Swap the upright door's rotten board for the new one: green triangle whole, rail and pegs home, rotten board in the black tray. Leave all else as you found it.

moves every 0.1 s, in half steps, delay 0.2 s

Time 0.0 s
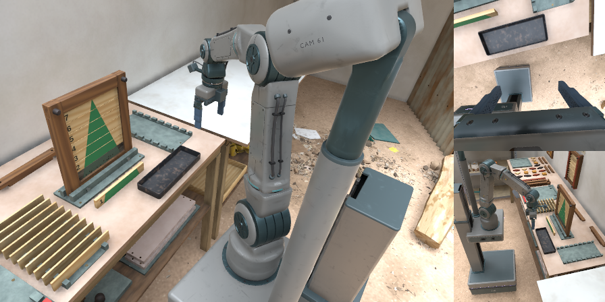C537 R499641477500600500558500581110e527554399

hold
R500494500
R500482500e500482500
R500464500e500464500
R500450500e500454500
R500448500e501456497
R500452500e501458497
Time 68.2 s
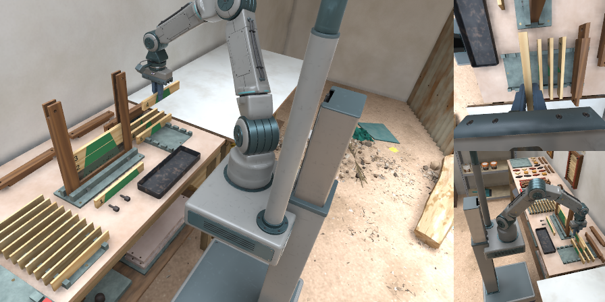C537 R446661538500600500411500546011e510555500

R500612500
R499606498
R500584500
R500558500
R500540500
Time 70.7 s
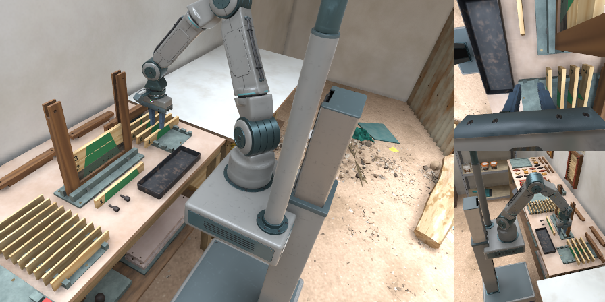C537 R448670506500600501411500546037e506548487

R452462401e488488464
R446464403
R439468410
R427474415
R414482424
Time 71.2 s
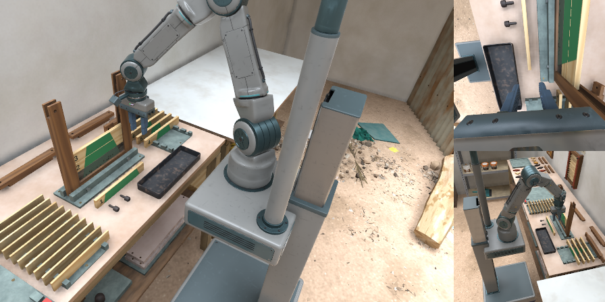C537 R435661480500600500411500546037e502545477

R404490437
R398498461
R395502490
R409520510
R444548516
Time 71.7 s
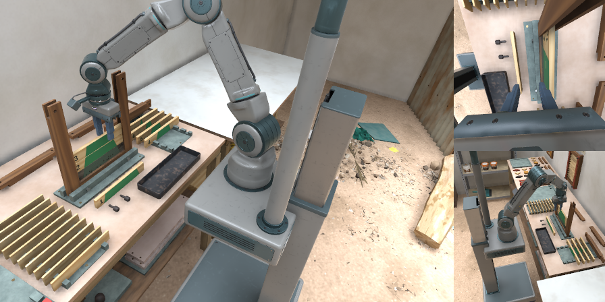C537 R410658467501600500411501546037e484554476

R474566510
R491570506
R499554503
R503528501
R502504499
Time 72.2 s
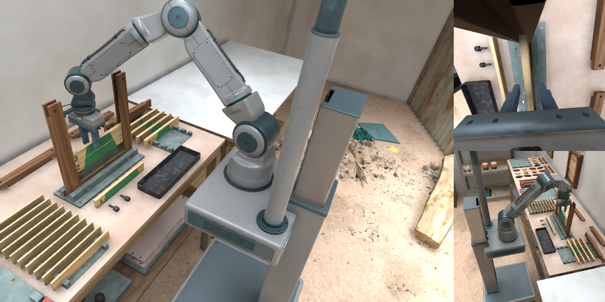C537 R402672470501600500411501546037e474563479

hold
R500498500500500500464
R500500500
hold
hold
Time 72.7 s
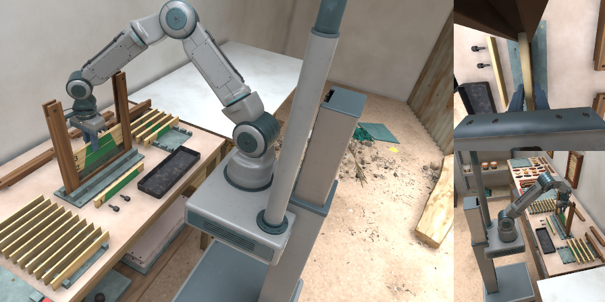C537 R402673469500600500411500546012e473564480

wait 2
R500468500
R500436500
R500414500
R501410502
R501410502
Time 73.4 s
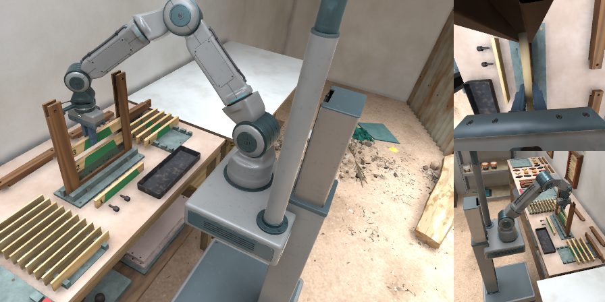C537 R402663469500600500411500546012e477560478

R500410500
R500412500
R500412500
R500412500e523484493
R500410500e519486494
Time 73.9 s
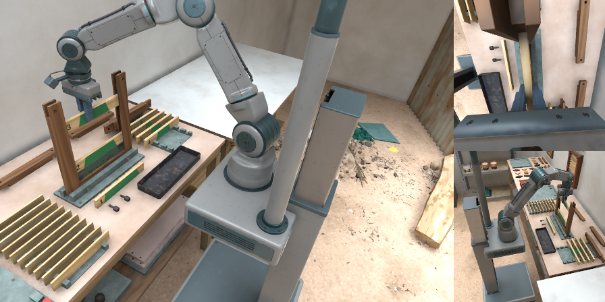C537 R402642469500600500411500546012e484554475

R500406500
R500402500
R500410500
R500426500
R500458500
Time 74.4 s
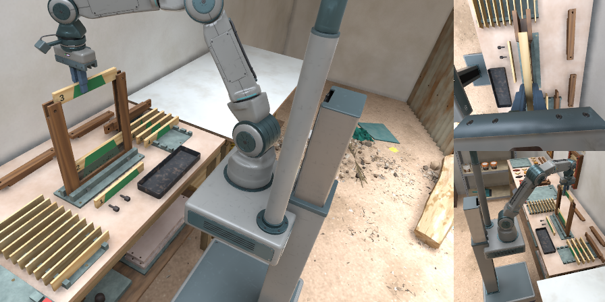C537 R402615469500600500411500546011e489550472

hold
hold
hold
hold
R515500533
R533498567
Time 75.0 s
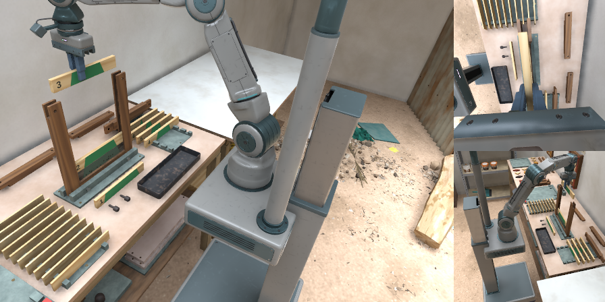C537 R402609469500600500411500546011e489549471

R550496592
R556498598
R563500598
R570500595
R579500589
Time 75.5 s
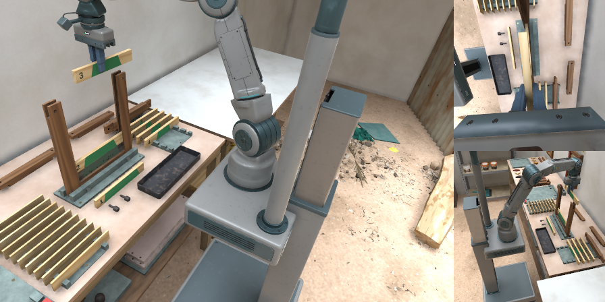C537 R414609491500600499411500546011e501545475

R581502586
R581502584
R581504584
R580512582
R577524581
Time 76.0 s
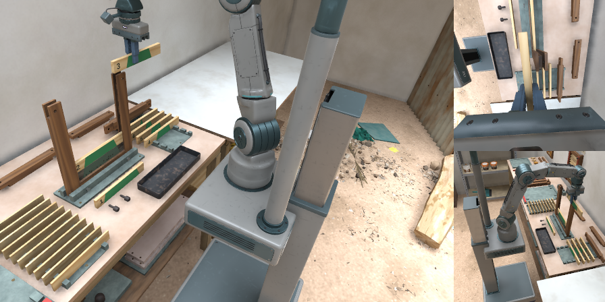C537 R436610514500600499411500546011e514541474

R570546573
R560568564
R544590547e511510532
R530604531
R515612516
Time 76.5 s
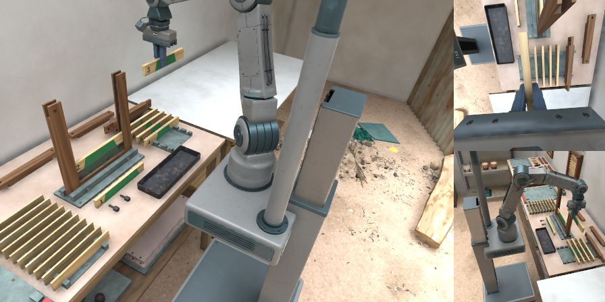C537 R452621530500600499411500546011e518541477

R504614505
R500616500
R500616500
R500616500
R499616498
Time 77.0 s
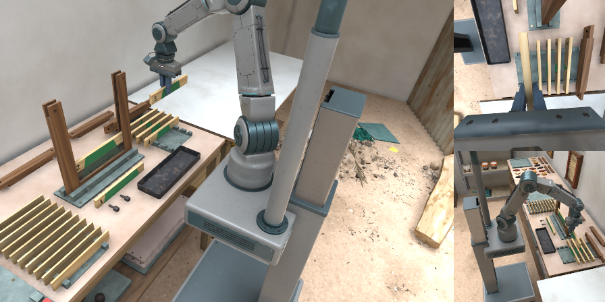C537 R455652533500600499411501546011e516546488

R500616500
R500614500
R500612500
R499608498
R500586500
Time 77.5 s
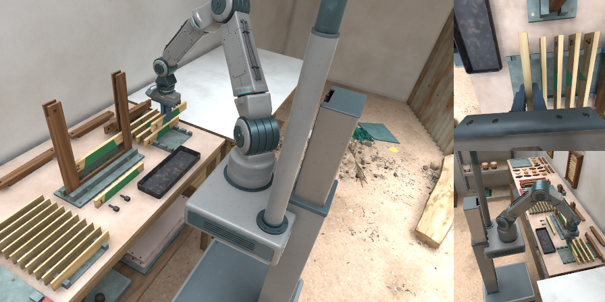C537 R455685533500600499411501546011e504560504

R500560500
R501540502
R500532500
R500518500
hold
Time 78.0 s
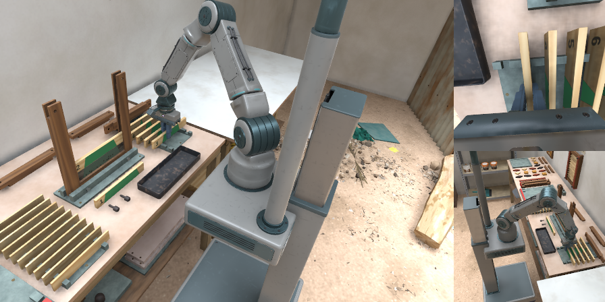C537 R455701533500600500411500546011e497568510

R500500500
hold
R500500500500500500515
hold
hold
hold
